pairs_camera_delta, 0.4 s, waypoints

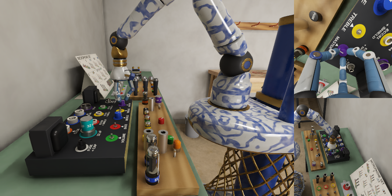R -118 1 693, -1 95 32, -98 5 -17, 21, tips 0 -19 145, 17 10 145, -16 9 145. Base. Camera 318, 1 -95 -32

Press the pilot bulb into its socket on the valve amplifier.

position x=+54 y=-30 z=+1 rotation rx=+0.2 ry=-1.7 rz=-0.8 grip=+4 thumb thumb_x=+0 thumb_y=-1 thumb_z=+1 index index_x=+2 index_y=+1 index_z=+1 middle middle_x=-2 middle_y=+2 middle_z=+1 | base forward=+0 left=+0 turn_left=+0.0
